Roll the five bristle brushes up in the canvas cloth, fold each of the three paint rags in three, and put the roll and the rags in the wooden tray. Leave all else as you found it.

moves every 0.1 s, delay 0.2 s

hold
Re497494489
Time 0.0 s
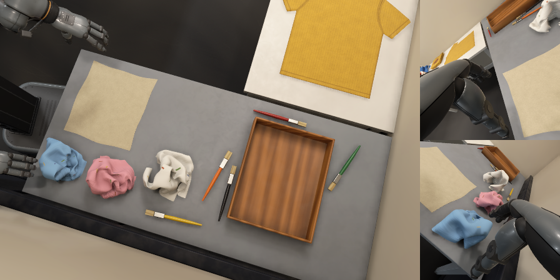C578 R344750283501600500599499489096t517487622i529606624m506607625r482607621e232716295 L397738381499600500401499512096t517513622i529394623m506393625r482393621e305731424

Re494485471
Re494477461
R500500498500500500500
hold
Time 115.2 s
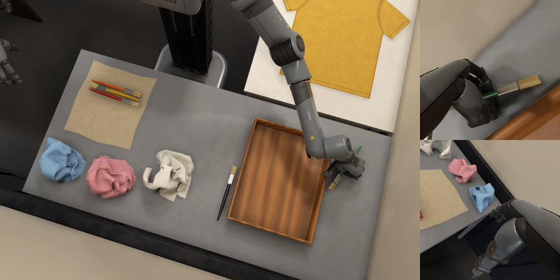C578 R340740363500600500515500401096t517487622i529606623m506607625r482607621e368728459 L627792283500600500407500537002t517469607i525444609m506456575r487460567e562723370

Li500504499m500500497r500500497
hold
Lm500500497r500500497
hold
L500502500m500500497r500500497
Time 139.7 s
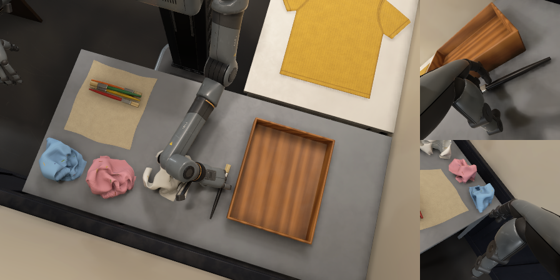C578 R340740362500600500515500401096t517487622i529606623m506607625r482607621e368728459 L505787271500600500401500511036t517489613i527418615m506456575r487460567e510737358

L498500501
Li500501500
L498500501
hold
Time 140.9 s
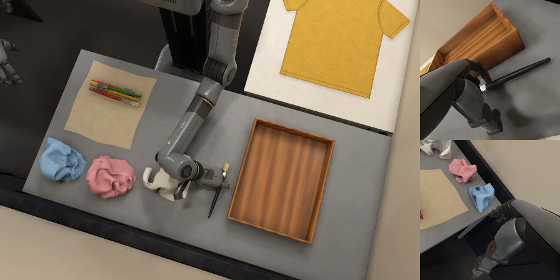C578 R340740362500600500515500401096t517487622i529606623m506607625r482607621e368728459 L504787271500600500401500511036t517489613i527418614m506456575r487460567e509737358

L505498500500498500500
L507498500500498500500i500499500
L507501499i500499500
L505504499
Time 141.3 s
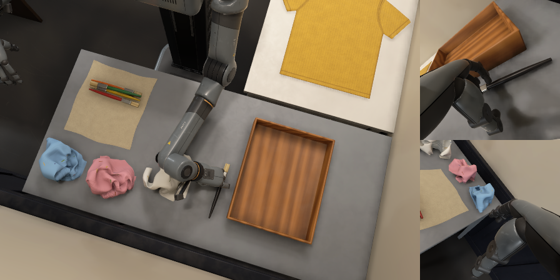C578 R340740362500600500515500401096t517487622i529606623m506607625r482607621e368728459 L505786271500600500400500509036t517489613i527419614m506456575r487460567e509737358

L503506499
L501507500
L500506500
L500504500
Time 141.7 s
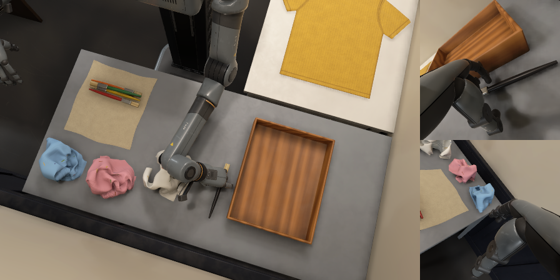C578 R340740362500600500515500401096t517487622i529606623m506607625r482607621e368728459 L507788271500600501400500508036t517489613i527418614m506456575r487460567e510737358

hold
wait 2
Lt500495495i499506495
Lt500489495i499511495
L501501500t500489496i499511496
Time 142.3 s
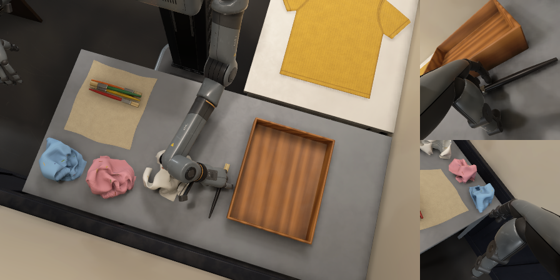C578 R340740362500600500515500401096t517487622i529606623m506607625r482607621e368728459 L507790271500600500400500508036t517489613i527418614m506456575r487460567e510737358

Lt500491498i499509498
Lt501498499i500502499m500500499r500500499
Lt501498499i500502499m500500497r500500497
Lt500498499i500501499
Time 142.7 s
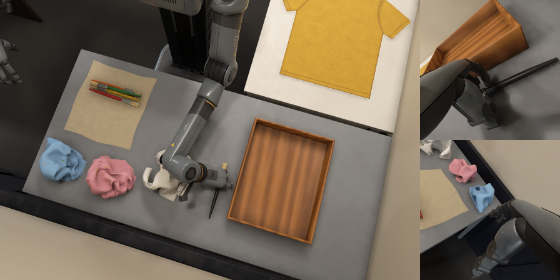C578 R340740362500600500515500401096t517487622i529606623m506607625r482607621e368728459 L507790271500600500400500508019t517478608i526430609m506456575r487460567e510737358

Lt500501500i500502500m500500501r500500501
Li500500501
Lt500499500i500502500m500500501r500500501
Lt500498500i500501500m500500501r500500501
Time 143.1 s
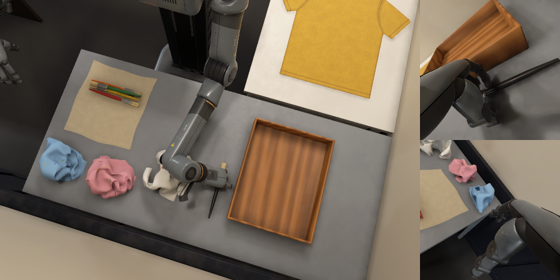C578 R340740362500600500515500401096t517487622i529606623m506607625r482607621e368728459 L507790271500600500400500508015t518476607i526432608m506456573r487460565e510737358

Li500502500
L501501500i500499500
L501502501
L502502501i500499500
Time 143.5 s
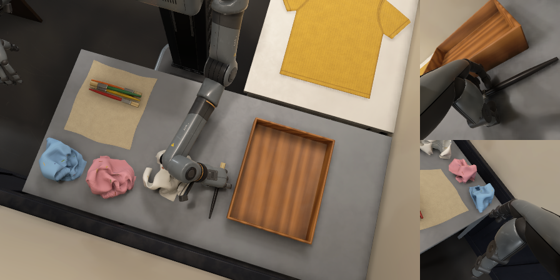C578 R340740362500600500515500401096t517487622i529606623m506607625r482607621e368728459 L507790271500600500400500508015t518476607i526433609m506456574r487460566e510737358

L501501500
L501501500
L501502500
hold
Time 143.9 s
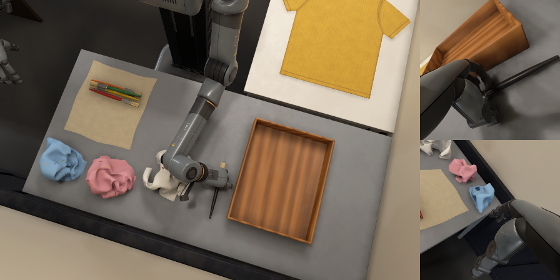C578 R340740362500600500515500401096t517487622i529606623m506607625r482607621e368728459 L508791271500600501400500508014t518475607i526432609m506456575r487460567e510737358

L501501500
L501500500
hold
hold
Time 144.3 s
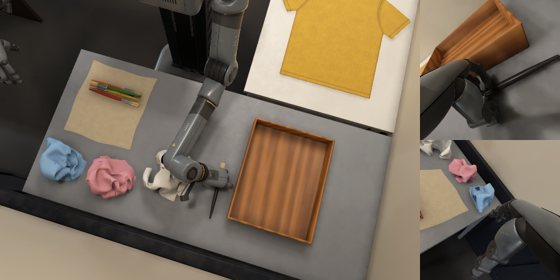C578 R340740362500600500515500401096t517487622i529606623m506607625r482607621e368728459 L508791271500600500400500508014t518475607i526432609m506456575r487460567e510737358

hold
L501502500
L501503500
hold
hold
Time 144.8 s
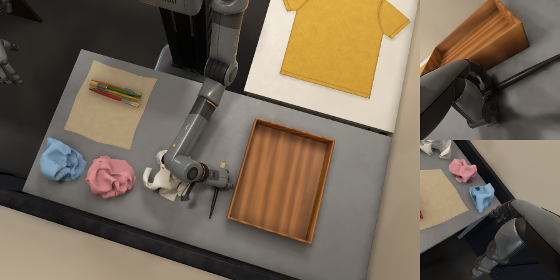C578 R340740362500600500515500401096t517487622i529606623m506607625r482607621e368728459 L508792271500600500400500508014t518475607i526432609m506456575r487460567e510737358

Lt500495500i500505500
hold
hold
Li500505500
hold
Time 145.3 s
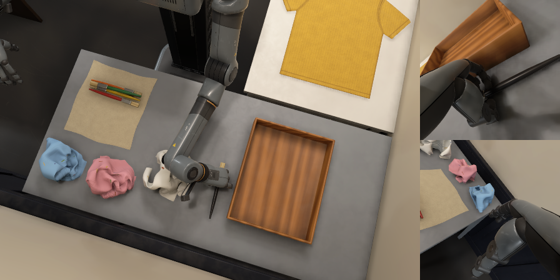C578 R340740362500600500515500401096t517487622i529606623m506607625r482607621e368728459 L508792271500600500400500508009t518471607i525436609m506456575r487460567e510737358

Lt500499500i500504500
Lt500498500i500504500
Lt500497500i500504500
Li500504500
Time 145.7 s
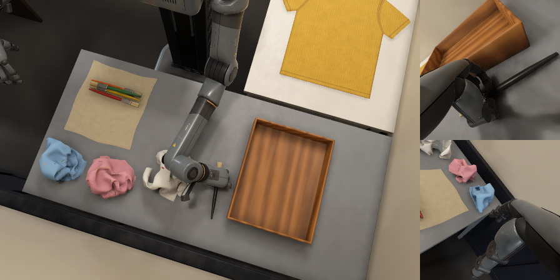C578 R340740362500600500515500401096t517487622i529606623m506607625r482607621e368728459 L508792271500600500400500508005t518470607i525441608m506456575r487460567e510737358

Lt499500500i500501500
Lt500498499i500502498m500500498r500500498
Lm500500497r500500497
Lt501496499i500503499m500500497
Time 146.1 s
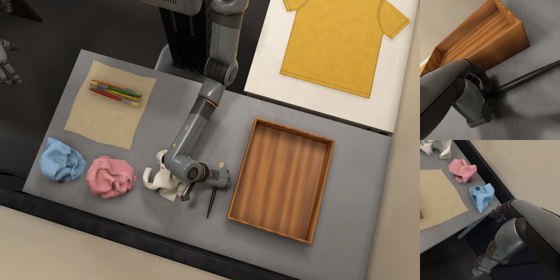C578 R340740362500600500515500401096t517487622i529606623m506607625r482607621e368728459 L509792271500600500400500508003t517469607i525443609m506456575r487460567e510737358

Lm500500497r500500497
Lm500500497r500500497
Li500504499m500500497r500500497
Lm500500497r500500497
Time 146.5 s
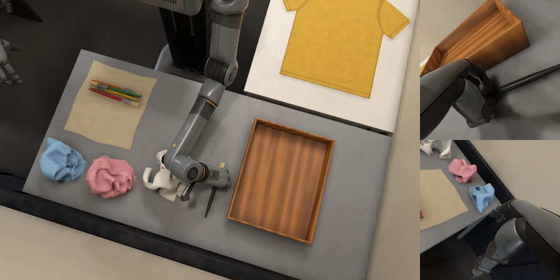C578 R340740362500600500515500401096t517487622i529606623m506607625r482607621e368728459 L508792271500600500400500508001t517468607i525444608m506456571r487460563e510737358

L500500500m500500497
L500499500
L500496500m500500498r500499498
L500493500
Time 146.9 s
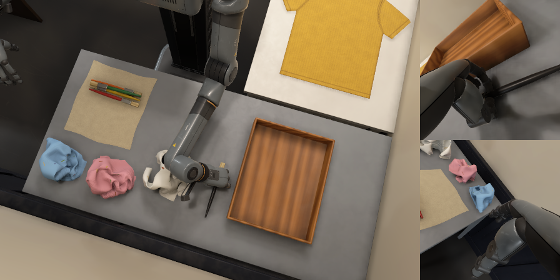C578 R340740362500600500515500401096t517487622i529606623m506607625r482607621e368728459 L509792271500600500400500508001t517468607i525444609m506456567r487460560e510737358

L500492500
L500492500
L500491500
L500491500
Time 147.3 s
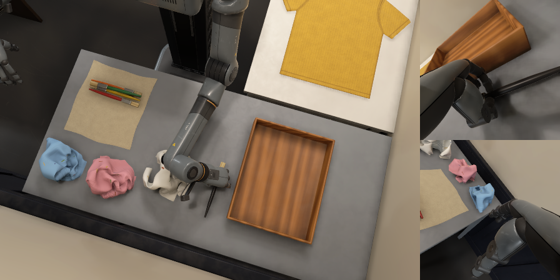C578 R340740362500600500515500401096t517487622i529606623m506607625r482607621e368728459 L508789271500600500400500508001t517468607i525444609m506456566r487459558e511737359

L500492500
L499492500
L499493500
L500495500t501496499i500504498r500499500
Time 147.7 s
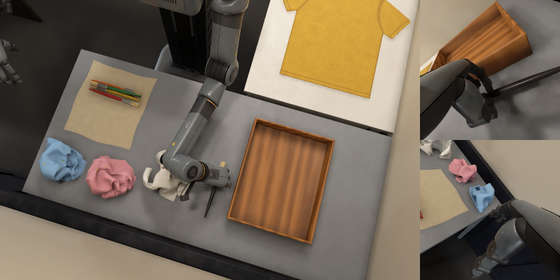C578 R340740362500600500515500401096t517487622i529606623m506607625r482607621e368728459 L508785271500600500400500508001t517468607i525444609m506456566r487459558e511737359

L500497500
hold
hold
L500494502
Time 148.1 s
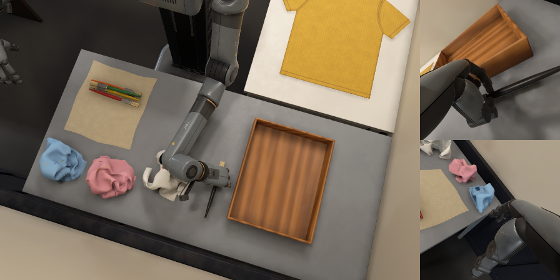C578 R340740362500600500515500401096t517487622i529606623m506607625r482607621e368728459 L508784271500600500400500508001t518467607i525444609m506456566r487458558e511737358

L500487504
L501480507500501500500
L501474509500502500500
L499473513500504500500
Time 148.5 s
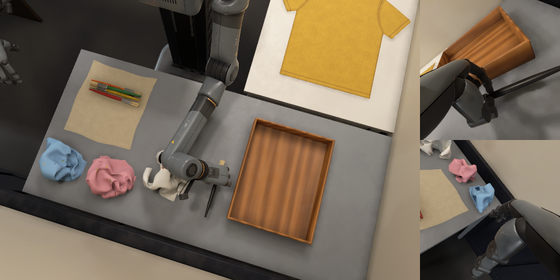C578 R340740362500600500515500401096t517487622i529606623m506607625r482607621e368728459 L508780272500600500400500508001t518467607i525444609m506456566r487458558e511738359

L497475517500506500500
L493481527500510500500e512509520
L489486535501514500500
L487489540501516500500
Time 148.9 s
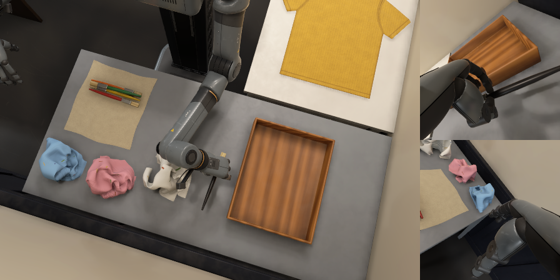C578 R340740362500600500515500401096t517487622i529606623m506607625r482607621e368728459 L507768279500600500401500516001t518467607i525444609m506456566r487458558e513740363

L486490541500516500500
L485491541500517500500
L482492539501517500500
L477495534501517500500
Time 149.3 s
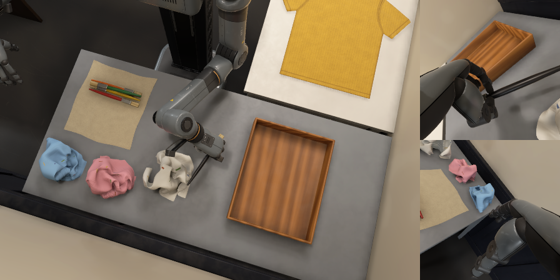C578 R340740362500600500515500401096t517487622i529606623m506607625r482607621e368728459 L501763296500600499408500539001t518467607i525444609m506456566r487458558e520745377

L471499530501517500500
L466501526501517500500
L464502523501517500500
L463502522500517500500
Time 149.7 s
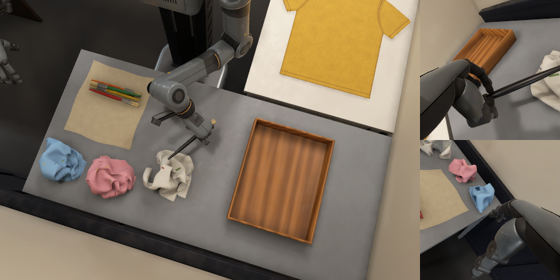C578 R340740362500600500515500401096t517487622i529606623m506607625r482607621e368728459 L490761311500600500421500561001t518467607i525444609m506456566r487458558e524747389

L462503522500517500500
L462503523500517500500e500500502
L463502522500517501500
L463502522501517501500
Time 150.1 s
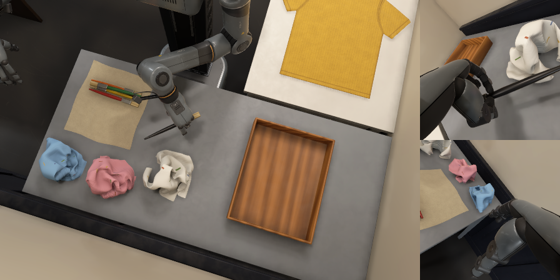C578 R340740362500600500515500401096t517487622i529606623m506607625r482607621e368728459 L474762320501600500440500580001t518467607i525444609m506456566r487458558e523747393

L463503522501517500500
L463505521500516500500
L462506521500515501500e492500496
L462509520501513501500e490500495
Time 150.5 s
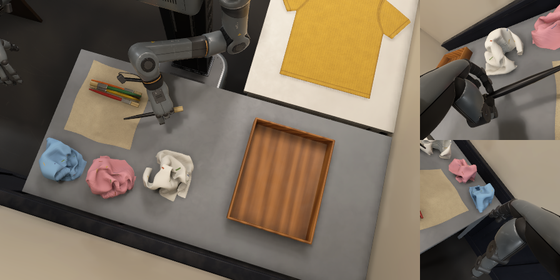C578 R340740362500600500515500401096t517487622i529606623m506607625r482607621e368728459 L457763330501600500462500593001t518467607i525444609m506456566r487458558e522747393

L462512519501512500500e487500496
L461513519500512500500e485500496
L461513519500512501500
L461512519500512501500
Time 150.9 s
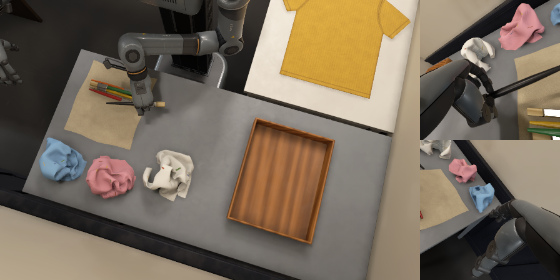C578 R340740362500600500515500401096t517487622i529606623m506607625r482607621e368728459 L440768339501600500482500598001t518467607i525444609m506456566r487458558e517747391

L462513519501512500500
L465513517501511501500
L469514515500510501500
L478515511500507501500
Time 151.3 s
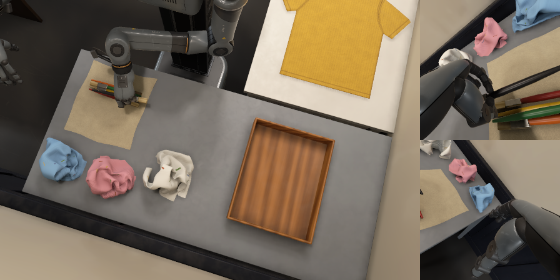C578 R340740362500600500515500401096t517487622i529606623m506607625r482607621e368728459 L425773346501600500498500600001t518467607i525444609m506456566r487458558e509747390

L487516506e496500496
L494514503500501501500
L498509501
L500505500
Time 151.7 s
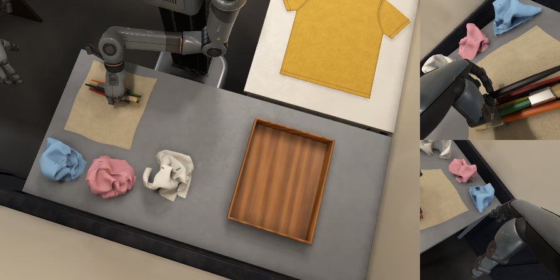C578 R340740362500600500515500401096t517487622i529606623m506607625r482607621e368728459 L414779351500600500508500600001t518467607i525444609m506456566r487458558e505747389

L500501500
hold
hold
L500501500
L501503501
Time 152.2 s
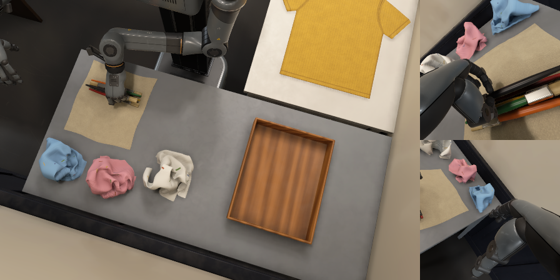C578 R340740362500600500515500401096t517487622i529606623m506607625r482607621e368728459 L414782351500600500508500600001t518467607i525444609m506456566r487458558e505747389

L501504502
L501505502
L501505502
L501504501
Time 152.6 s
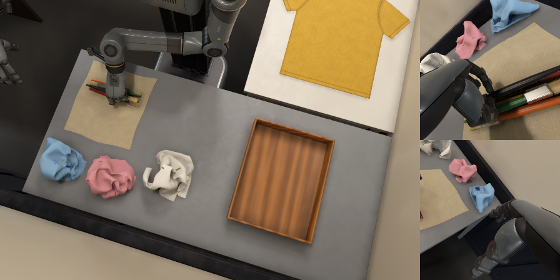C578 R340740362500600500515500401096t517487622i529606623m506607625r482607621e368728459 L414783352500600500508500600001t518467607i525444609m506456566r487458558e505747389

hold
hold
L501500500
hold
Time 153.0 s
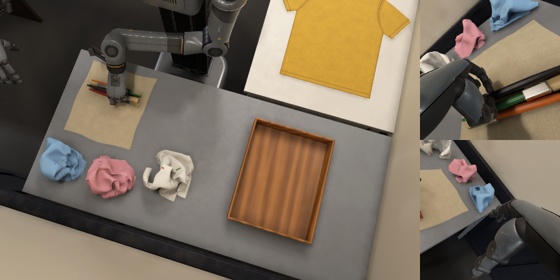C578 R340740362500600500515500401096t517487622i529606623m506607625r482607621e368728459 L414785352500600500508500600001t518467607i525444609m506456566r487458558e506747390

hold
hold
hold
Lt500498500i500502499
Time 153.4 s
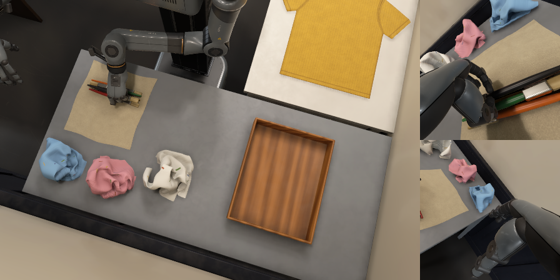C578 R340740362500600500515500401096t517487622i529606623m506607625r482607621e368728459 L414785352500600500508500600001t518467607i525444609m506456566r487458558e506747390

Lt500501500i500501500
Li500499500
Lt500502500i500498500
Lt500503500i500497500
Lt500504500i500496500
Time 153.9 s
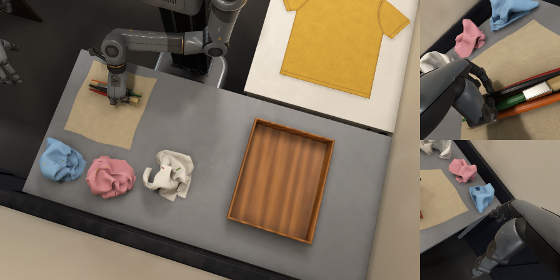C578 R340740362500600500515500401096t517487622i529606623m506607625r482607621e368728459 L414785352500600500508500600002t518468607i525444609m506456566r487458558e506747390

Lt500508501i501492500m500500503r500501503
Lt500507501m500500506r500501505
Lt500506501m500500506r500502506
Lt500502500m500500505r500501505
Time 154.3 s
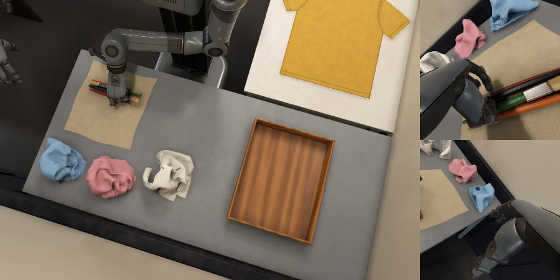C578 R340740362500600500515500401096t517487622i529606623m506607625r482607621e368728459 L414784352499600500508500600010t517474607i525438609m506456567r487458560e506747390

Lm500500504r500501504
hold
Lt500499500
hold
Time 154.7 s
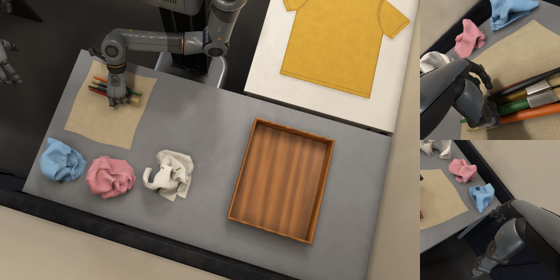C578 R340740362500600500515500401096t517487622i529606623m506607625r482607621e368728459 L414785352500600500508500600015t517477608i526435609m506456574r487460566e506747390

hold
hold
Lt499500500
L500498500
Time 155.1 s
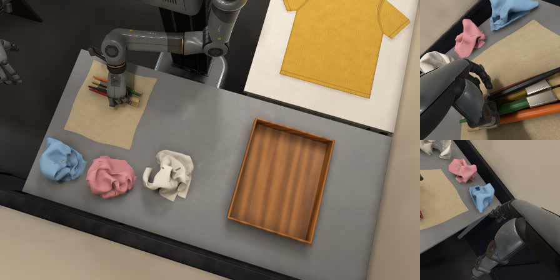C578 R340740362500600500515500401096t517487622i529606623m506607625r482607621e368728459 L414785352500600500508500600014t518476607i526435609m506456575r487460567e506747390

L500494501
L502489501500501500500t500499500
L504483501500502500500t500498500
L510480502500504500500
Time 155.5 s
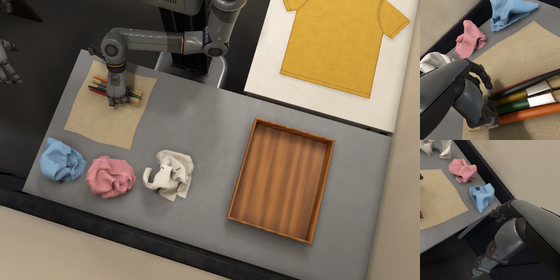C578 R340740362500600500515500401096t517487622i529606623m506607625r482607621e368728459 L414783352500600500509500600014t517475607i526435609m506456575r487460567e506747390

L520481504500509500500
L529483506500513499500
L534485507500515499500e542498495
L533488507500514500500e542495494
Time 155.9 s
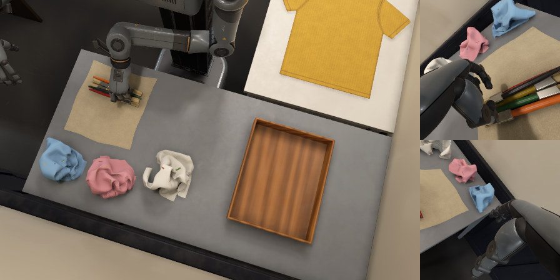C578 R340740362500600500515500401096t517487622i529606623m506607625r482607621e368728459 L419776353499600500516500599012t517474607i526435609m506456575r487460567e511747390

L525491504500511500500
L515494502501507500500
L506497501
hold
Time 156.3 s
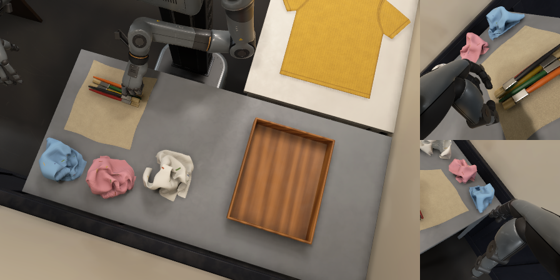C578 R340740362500600500515500401096t517487622i529606623m506607625r482607621e368728459 L433770356499600500537500593012t517474607i526435609m506456575r487460567e528746388

L500500500500500499500
L500500500
hold
Lt500500501i500499501
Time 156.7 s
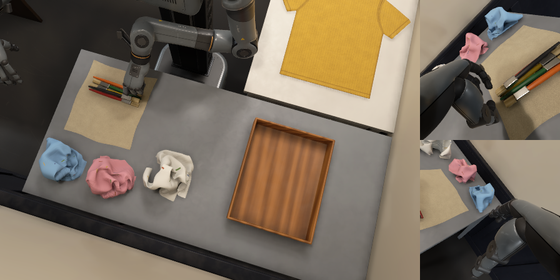C578 R340740362500600500515500401096t517487622i529606623m506607625r482607621e368728459 L434769356500600500538500592012t517474607i526435609m506456575r487460567e530745388

Lt500503505i500493508m500500508r500500503
Lt500517514i502478515m500491528r500501519
Lt500529515i503467513m500464545r499479546
Lt501531509i503470505m500440539r496445550
Lt501523501i501484500m500447520r495440533
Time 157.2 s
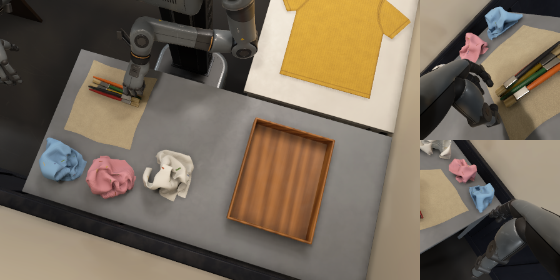C578 R340740362500600500515500401096t517487622i529606623m506607625r482607621e368728459 L434769356500600500538500592031t517484618i527419622m506453595r487462579e530745388

Lt500512498i501493499m500473503r496454508
Lm500490499r498479498
Lr499491498
Lm500497500
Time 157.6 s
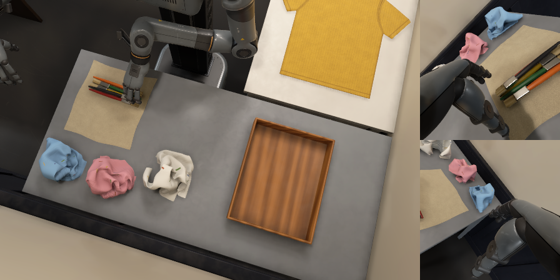C578 R340740362500600500515500401096t517487622i529606623m506607625r482607621e368728459 L434769356500600500538500592096t517512622i529395624m506397625r483399622e530745388

R500499500 L500499500
R500494500e500494500 L500494500e500494500
R500486500e500486500 L500486500e500485500
R500479500e500480500 L500479500e500480500
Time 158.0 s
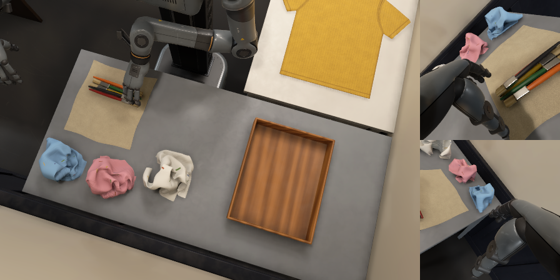C578 R340739362500600500515500401096t517487622i529606623m506607625r482607621e368728459 L434769356500600500538500592096t517513622i529394623m506393625r482394621e530745388

R501474500e498478499 L500474500e499479500
R501475500e498478499 L500475500e499479500
R500478500e499479500 L500478500e500479500
R500479500e500479500 L500479500e501479500
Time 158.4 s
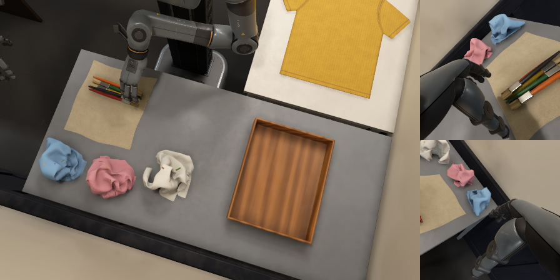C578 R340731362500600500515500401096t517487622i529606623m506607625r482607621e367720459 L434760356500600500538500592096t517513622i529394623m506393625r482394621e530738388

R500479500e500479500 L500479500e500479500
R500480500e500479500 L500480500e501479500
R500481500e501480501 L501481500e501479500
R500485500e502481501 L501485500e503479500
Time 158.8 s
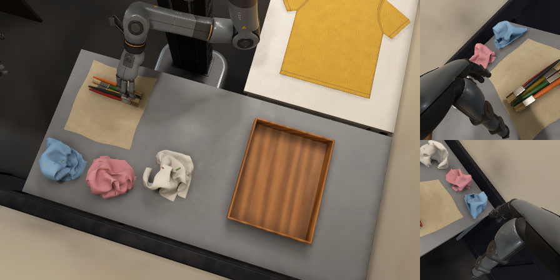C578 R340720362500600500515500401096t517487622i529606623m506607625r482607621e367710459 L434750356500600500538500592096t517513622i529394623m506393625r482394621e530729388

R500492500e503487502 L500492501e502486501
hold
L500500500
R500499500
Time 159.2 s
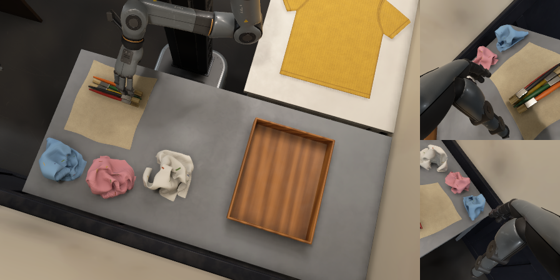C578 R340715362500600500515500401096t517487622i529606623m506607625r482607621e368703459 L434744356500600500538500592096t517513622i529394623m506393625r482394621e530720388

hold
hold
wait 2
R507505501500501500500t500502501i500498501m500497500r500497500 L500502501t500492502i499507502m500503500r500503500
R515512503500503500500t500508502i499492501m500492500r501492500 L501506502t500486502i499513502m500508500r501509500
